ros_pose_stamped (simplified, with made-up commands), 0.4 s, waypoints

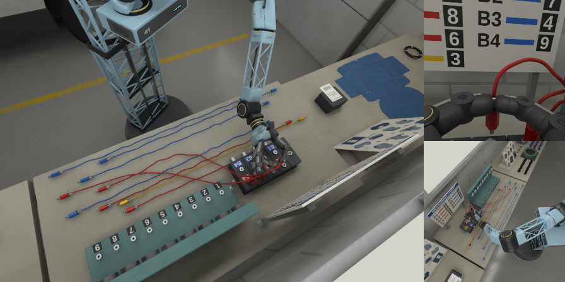R 909 -181 152, 82 -58 -2, -58 -82 0, 0, tips 0 -13 158, 30 99 174, 0 9 161, -30 98 174. Base. Camera 796 -589 907, -19 40 -89, 84 54 6
pose: {position: {x: 0.9092, y: -0.1814, z: 0.1518}, orientation: {x: 0.682, y: -0.216, z: 0.666, w: 0.212}}
gripper: {position: 0.0000}
thumb: {thumb_x: 0.0000, thumb_y: -0.0128, thumb_z: 0.1581}
index: {index_x: 0.0303, index_y: 0.0990, index_z: 0.1739}
middle: {middle_x: 0.0000, middle_y: 0.0095, middle_z: 0.1606}
ring: {ring_x: -0.0303, ring_y: 0.0985, ring_z: 0.1743}
base: {forward: 0.0000, left: 0.0000, turn_left: 0.000}

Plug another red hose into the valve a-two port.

pose: {position: {x: 0.9104, y: -0.1830, z: 0.1446}, orientation: {x: 0.683, y: -0.215, z: 0.665, w: 0.211}}
thumb: {thumb_x: 0.0000, thumb_y: -0.0007, thumb_z: 0.1502}
index: {index_x: 0.0303, index_y: 0.0906, index_z: 0.1782}
middle: {middle_x: 0.0000, middle_y: -0.0105, middle_z: 0.1477}
ring: {ring_x: -0.0303, ring_y: 0.0902, ring_z: 0.1775}
base: {forward: 0.0002, left: 0.0000, turn_left: 0.000}
